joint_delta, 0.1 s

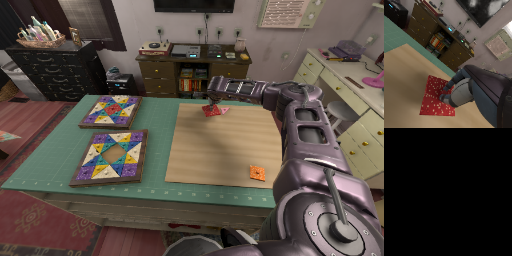R joints 83 58 -99 78 53 -58 73, 584 -393 937, 0 0 -100, 80 -60 0, 3, tips 12 26 105, 13 47 106, 5 37 57, -8 34 51, -18 34 46. Torso joints 701. Base. Head -28 48. Camera 115 -35 1422, 59 -32 -74, -47 -88 0

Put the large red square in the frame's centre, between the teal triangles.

R508462490546483479534497t501507498i501494498m500500501r500500500l500500500 B500500500
